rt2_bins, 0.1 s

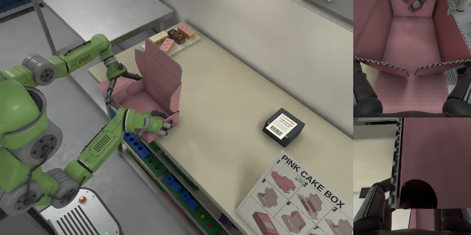R 550 -148 929, 72 -1 -70, 2 100 0, 17, tips 19 -12 144, 18 22 144, -18 13 144, -18 -12 144. L 533 98 913, -1 -77 -64, -100 1 1, 126, tips 19 101 127, 18 -103 129, -18 -102 128, -18 103 128. Base. Camera 64 -734 1958, 41 45 -79, 75 -66 2

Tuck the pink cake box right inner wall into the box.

0 128 128 128 128 128 128 250 128 127 128 128 130 129 128 129 129 128 127 129 128 128 128 128 128 128 0 128 128 128 128 128 128 128 128 128 128 128 128 128 128 128
